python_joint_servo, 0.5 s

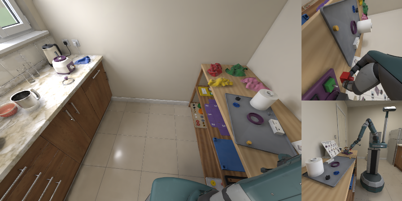R joints 58 26 131 -28 -52, 318 -450 115, -20 -58 -79, 94 -33 1, 8, tips 16 30 124, 15 61 125, 7 45 63. Torso joints 686. Base. Camera 19 190 780, 69 15 -71, 21 -98 0
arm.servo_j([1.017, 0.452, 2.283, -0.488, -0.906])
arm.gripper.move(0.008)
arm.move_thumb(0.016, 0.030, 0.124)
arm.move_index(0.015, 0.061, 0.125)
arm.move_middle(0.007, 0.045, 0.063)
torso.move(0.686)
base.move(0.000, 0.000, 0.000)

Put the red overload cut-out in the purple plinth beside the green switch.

arm.servo_j([1.148, 0.562, 2.316, -0.628, -0.914])
arm.gripper.move(0.000)
arm.move_thumb(0.018, 0.055, 0.114)
arm.move_index(0.021, 0.035, 0.114)
